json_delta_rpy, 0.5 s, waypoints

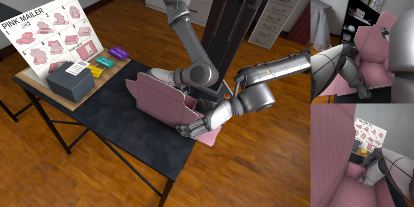R 653 -92 772, 26 -34 -90, -8 -94 33, 7, tips 16 32 134, 25 55 135, 6 55 135, -12 48 60. L 647 81 778, -1 -86 -51, -100 -3 7, 104, tips 8 17 129, 24 -122 129, 6 -120 130, -11 -118 129. Base. Camera 1060 160 1308, -57 -28 -78, -52 85 7

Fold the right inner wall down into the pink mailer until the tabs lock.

{"right": {"position": {"x": -3.5, "y": -5.4, "z": -16.9}, "rotation": {"roll": -0.3, "pitch": -2.5, "yaw": -0.6}, "grip": 0.00, "thumb": {"thumb_x": 1.1, "thumb_y": 9.8, "thumb_z": -2.2}, "index": {"index_x": -0.8, "index_y": -4.2, "index_z": -1.5}, "middle": {"middle_x": -0.3, "middle_y": -3.6, "middle_z": -1.8}, "ring": {"ring_x": -0.1, "ring_y": -0.5, "ring_z": -0.4}}, "left": {"position": {"x": 1.2, "y": -0.3, "z": -0.2}, "rotation": {"roll": 0.1, "pitch": -0.3, "yaw": 0.0}, "thumb": {"thumb_x": -4.4, "thumb_y": -5.8, "thumb_z": 0.9}, "index": {"index_x": 3.3, "index_y": 6.5, "index_z": 3.1}, "middle": {"middle_x": 0.0, "middle_y": 1.4, "middle_z": 1.0}, "ring": {"ring_x": 0.0, "ring_y": 1.3, "ring_z": 0.5}}}
